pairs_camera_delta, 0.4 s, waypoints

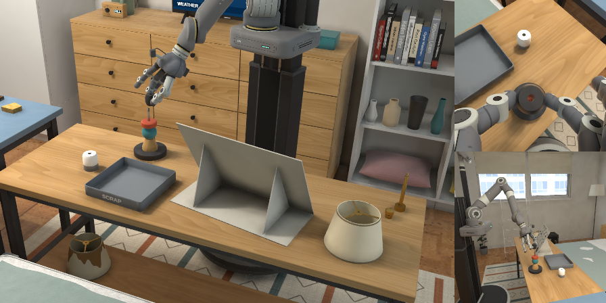R -267 -195 1856, -56 81 19, -41 -46 79, 34, tips 0 -30 175, 30 94 176, 0 28 177, -30 95 177. Base. Camera 940, 3 -88 -47

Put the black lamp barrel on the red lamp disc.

position x=-10 y=+6 z=+5 rotation rx=-0.3 ry=+0.0 rz=+0.0 grip=-15 thumb thumb_x=+0 thumb_y=+18 thumb_z=-6 index index_x=+0 index_y=+0 index_z=+0 middle middle_x=+0 middle_y=-29 middle_z=-11 ring ring_x=+0 ring_y=+0 ring_z=-1 | base forward=+0 left=+0 turn_left=+0.0
